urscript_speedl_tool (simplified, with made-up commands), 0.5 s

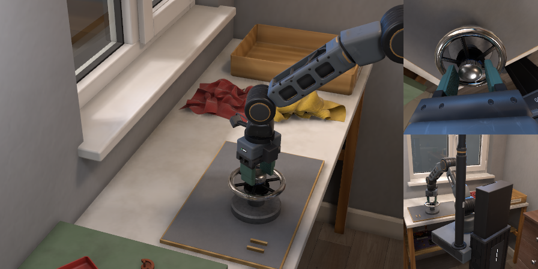R 128 900 1268, 0 100 1, 76 0 65, 52. Base. Camera 1018, 0 53 85, 100 1 0

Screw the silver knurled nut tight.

speedl(in_tool([0.000, 0.001, 0.002, 0.00, 0.00, -0.48]), a=5)
rq_move(167)
set_base([0.000, 0.000, 0.000])
